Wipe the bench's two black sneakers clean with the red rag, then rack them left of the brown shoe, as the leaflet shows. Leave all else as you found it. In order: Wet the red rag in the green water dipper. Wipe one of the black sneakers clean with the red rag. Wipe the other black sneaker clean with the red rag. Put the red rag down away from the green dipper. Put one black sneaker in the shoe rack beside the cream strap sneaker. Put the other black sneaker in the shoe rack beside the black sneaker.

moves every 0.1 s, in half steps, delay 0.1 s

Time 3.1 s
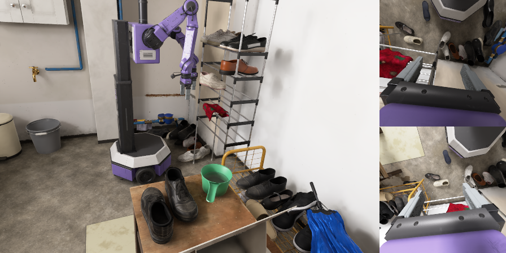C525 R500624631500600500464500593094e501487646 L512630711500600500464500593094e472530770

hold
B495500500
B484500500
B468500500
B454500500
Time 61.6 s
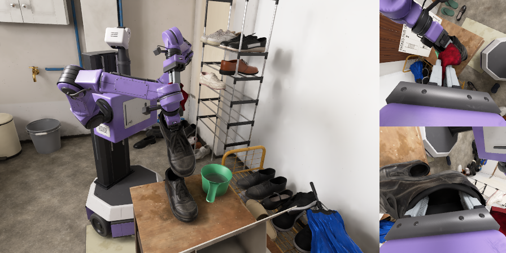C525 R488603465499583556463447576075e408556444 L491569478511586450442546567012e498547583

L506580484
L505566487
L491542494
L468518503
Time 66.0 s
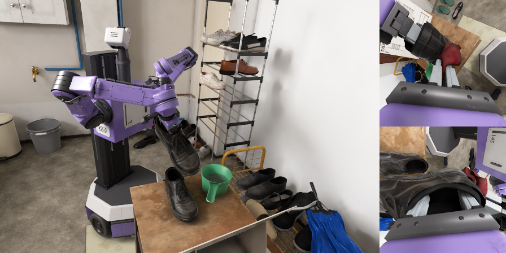C525 R485607466500579561438452562070e404559440 L479599482511585449442548566012e505551589

R487536499514452464500 L459540482
R489538495512452465500 L466540480493504500500
R491540494512452465500 L464544476493502500500
R493540493512452465500 L463546475493502500500
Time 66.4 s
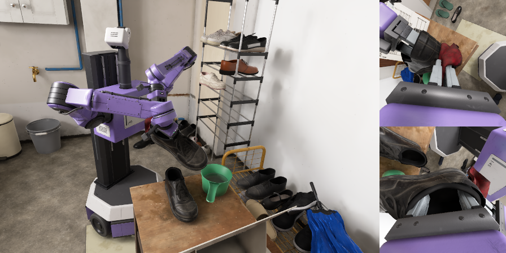C525 R482613466497574567413465535070e403567433 L471606480510583446443550566012e503551584

R495542493515452465500 L459552470493502500500
R500542493517452464500 L455556463
R505546494520450462500 L458566456493502500500
R508546494521450461500 L464574447493502500500
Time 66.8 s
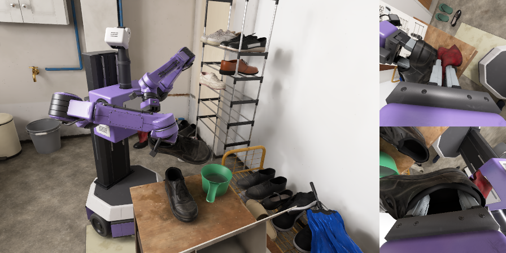C525 R481621465491569572401483504070e404574429 L464615474510582443444552565012e500551577

R509538496519460467500 L475566454493502500500e466502448
R508522497511478480500 L488542469e474498469
L496514488496502501500
L501502497
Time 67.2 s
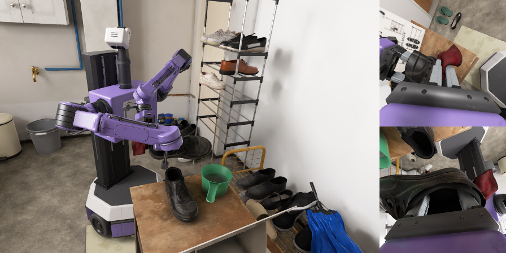C525 R482627464486564576402502480070e409581427 L460625467510580441444553564012e496552567

hold
hold
hold
hold
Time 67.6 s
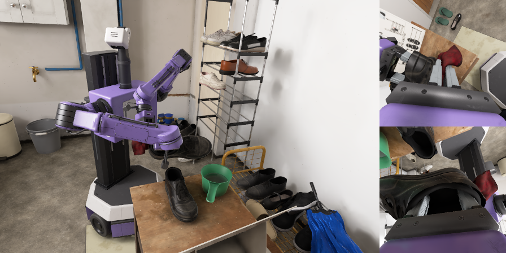C525 R482627464486564575402502480070e409581427 L460625467509580441445554564012e496552567

hold
hold
R503498501504502499500 L524490517
R501496502506502498500 L552482537
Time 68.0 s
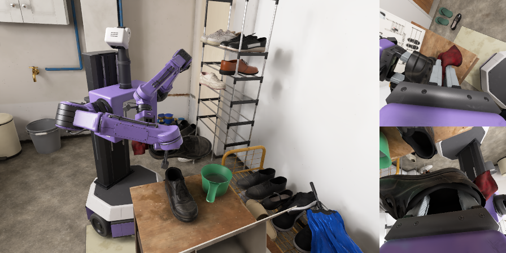C525 R482627464486564575402502480070e409581427 L460625467509580441445554564012e496552567

R502496503507502500500 L599480548
R501496502507500500500 L635488547
R500498500507498500500 L661496542
R496496501510496500500 L669500541
